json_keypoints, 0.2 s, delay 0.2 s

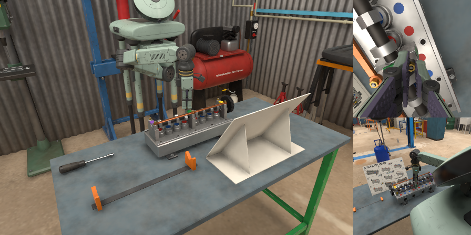R 686 -119 177, 0 0 -100, -91 42 0, 6. Base. Camera 1552 -669 652, -77 44 -47, 51 86 -3
{"arm": {"points": [686.3, -119.7, 297.4, 698.3, -125.0, 177.4, 674.3, -113.9, 177.4]}, "base": [0.0, 0.0, 0.000]}

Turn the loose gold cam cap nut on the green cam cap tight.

{"arm": {"points": [687.2, -119.7, 295.3, 689.6, -131.6, 175.3, 685.2, -107.4, 175.3]}}
